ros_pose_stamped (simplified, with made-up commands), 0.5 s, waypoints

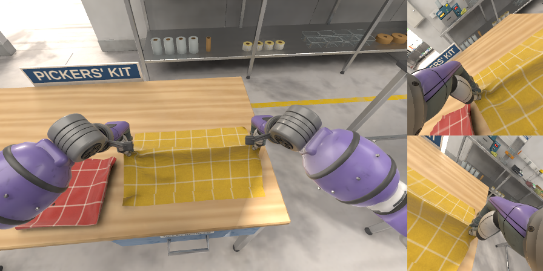R 451 -190 905, 0 0 -100, 100 -4 0, 0, tips 16 36 124, 21 49 125, 8 49 125, -13 47 122. L 462 189 904, 0 0 -100, -100 3 0, 0, tips 15 -36 125, 21 -49 125, 5 -49 126, -13 -47 121. Base. Head -5 52. Camera 124 -6 1382, 61 -5 -79, -9 -100 0
right_pose: {position: {x: 0.4511, y: -0.1903, z: 0.9050}, orientation: {x: 0.720, y: 0.694, z: -0.001, w: 0.000}}
right_gripper: {position: 0.0000}
right_thumb: {thumb_x: 0.0163, thumb_y: 0.0362, thumb_z: 0.1243}
right_index: {index_x: 0.0213, index_y: 0.0492, index_z: 0.1253}
right_middle: {middle_x: 0.0078, middle_y: 0.0490, middle_z: 0.1247}
right_ring: {ring_x: -0.0126, ring_y: 0.0468, ring_z: 0.1219}
left_pose: {position: {x: 0.4623, y: 0.1888, z: 0.9043}, orientation: {x: -0.697, y: 0.717, z: 0.001, w: 0.001}}
left_gripper: {position: 0.0000}
left_thumb: {thumb_x: 0.0152, thumb_y: -0.0362, thumb_z: 0.1248}
left_index: {index_x: 0.0212, index_y: -0.0488, index_z: 0.1252}
left_middle: {middle_x: 0.0055, middle_y: -0.0494, middle_z: 0.1258}
left_ring: {ring_x: -0.0127, ring_y: -0.0466, ring_z: 0.1212}
base: {forward: 0.0000, left: 0.0000, turn_left: 0.000}
head: {pan: -0.086, tilt: 0.908}

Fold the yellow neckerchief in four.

right_pose: {position: {x: 0.4547, y: -0.1908, z: 0.9796}, orientation: {x: 0.717, y: 0.697, z: 0.001, w: -0.001}}
right_thumb: {thumb_x: 0.0209, thumb_y: 0.0760, thumb_z: 0.1027}
right_index: {index_x: 0.0180, index_y: 0.0238, index_z: 0.1121}
right_middle: {middle_x: 0.0053, middle_y: 0.0387, middle_z: 0.1189}
right_ring: {ring_x: -0.0126, ring_y: 0.0476, ring_z: 0.1219}
left_pose: {position: {x: 0.4626, y: 0.1885, z: 0.9787}, orientation: {x: -0.697, y: 0.717, z: -0.002, w: 0.004}}
left_thumb: {thumb_x: 0.0207, thumb_y: -0.0771, thumb_z: 0.1015}
left_index: {index_x: 0.0180, index_y: -0.0245, index_z: 0.1117}
left_middle: {middle_x: 0.0049, middle_y: -0.0359, middle_z: 0.1181}
left_ring: {ring_x: -0.0126, ring_y: -0.0465, ring_z: 0.1211}
base: {forward: 0.0000, left: 0.0001, turn_left: 0.000}
head: {pan: -0.089, tilt: 0.906}
